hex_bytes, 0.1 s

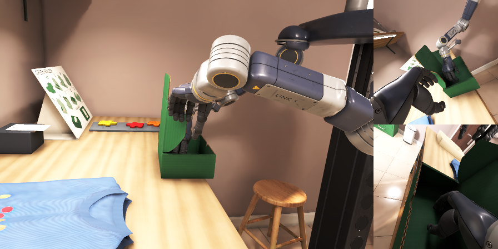R 6 313 826, 0 100 2, -23 2 -97, 41, tips 15 19 125, 21 74 125, 4 76 125, -12 76 121, -28 78 109. L 20 147 618, -13 93 35, 32 37 -87, 53, tips 15 -13 124, 21 -80 125, 4 -81 126, -12 -81 121, -27 -83 109. Base. Camera 331, 2 23 97, 100 -7 0

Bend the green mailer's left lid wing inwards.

8008008008008008007DB80080080080080080080080080080080080080080080080079F7A787A7DE7A24658008538008007AC8008007AC7FA8007AE8008007C77FA800800800
